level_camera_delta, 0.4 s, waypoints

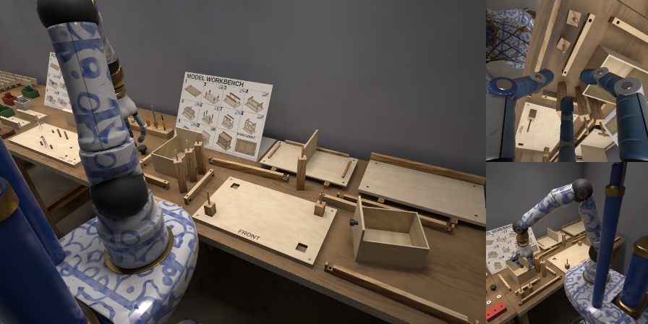R -385 491 878, 3 100 4, 59 -5 81, 39, tips 0 -27 146, 24 14 146, -24 14 147. Base. Camera 697, -3 56 83, 100 5 0

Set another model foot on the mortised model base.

R502582514496501504499t500500500i500500500m500500500 B500500500
